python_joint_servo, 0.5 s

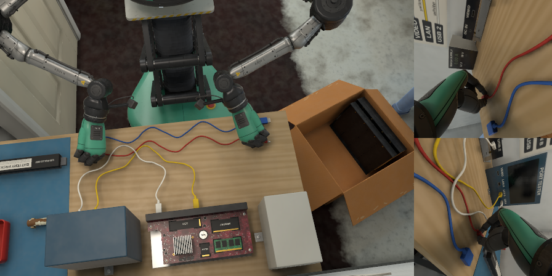R joints 75 63 -92 122 15 -80 51, 501 -288 14, 15 -58 -80, 98 17 6, 0, tips 14 36 124, 16 57 126, 7 44 71, -10 40 63, -20 39 57. L joints 90 45 -107 115 24 -93 67, 506 220 14, 8 59 -80, -100 3 -7, 0, tips 8 -37 123, 17 -56 125, 6 -43 69, -9 -40 61, -21 -40 55. Torso joints 227. Base. Camera 883 12 1004, -37 5 -93, 13 99 0
right.servo_j([1.309, 1.105, -1.609, 2.127, 0.257, -1.403, 0.897])
right.gripper.move(0.000)
right.move_thumb(0.014, 0.036, 0.124)
right.move_index(0.016, 0.057, 0.126)
right.move_middle(0.007, 0.044, 0.071)
right.move_ring(-0.010, 0.040, 0.063)
right.move_little(-0.020, 0.039, 0.057)
left.servo_j([1.563, 0.794, -1.867, 2.016, 0.422, -1.618, 1.175])
left.gripper.move(0.000)
left.move_thumb(0.008, -0.037, 0.123)
left.move_index(0.017, -0.056, 0.125)
left.move_middle(0.006, -0.043, 0.069)
left.move_ring(-0.009, -0.040, 0.061)
left.move_little(-0.021, -0.040, 0.055)
torso.move(0.227)
base.move(0.000, 0.000, 0.000)

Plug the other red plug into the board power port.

right.servo_j([1.377, 1.089, -1.549, 2.175, 0.358, -1.411, 0.771])
right.move_thumb(0.016, 0.048, 0.120)
right.move_index(0.019, 0.040, 0.120)
right.move_middle(0.007, 0.044, 0.066)
right.move_ring(-0.010, 0.041, 0.058)
right.move_little(-0.021, 0.039, 0.054)
left.servo_j([1.671, 0.888, -1.850, 2.100, 0.469, -1.524, 1.021])
left.move_thumb(0.020, -0.050, 0.120)
left.move_index(0.018, -0.043, 0.121)
left.move_middle(0.006, -0.043, 0.064)
left.move_ring(-0.010, -0.041, 0.057)
left.move_little(-0.021, -0.041, 0.052)
torso.move(0.226)
